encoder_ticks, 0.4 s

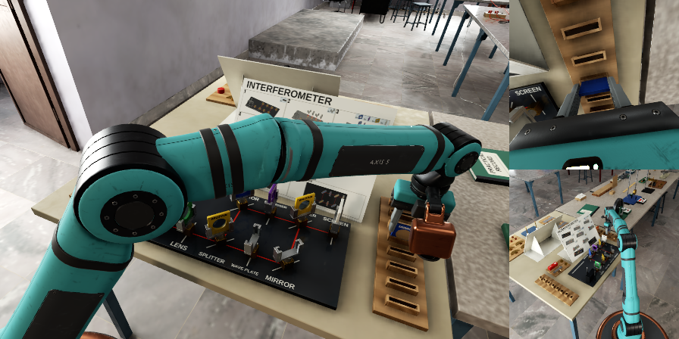R joints 33 29 72 0 79 130, 799 -475 57, 0 0 -100, 29 -96 0, 49. Base. Camera 200 -468 580, 64 47 -61, 61 -79 3
2421,2375,2862,2050,2950,3532,49,0,0,2048

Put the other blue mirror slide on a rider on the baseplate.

2422,2368,2837,2050,2980,3511,39,0,0,2048
